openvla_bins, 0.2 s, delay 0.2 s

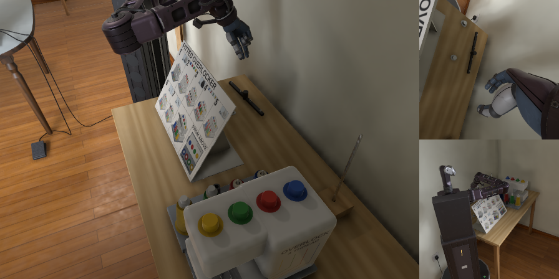R 102 -262 911, 39 90 18, 36 -32 87, 34, tips 13 16 104, 20 63 105, 5 63 105, -9 34 56, -18 33 50. Base. Camera 769, -2 -70 -72

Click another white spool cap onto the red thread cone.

128 128 133 114 107 113 110 128 128 128 128 128 128 128 128 128 128 128 128 128 128 128 128 128 128
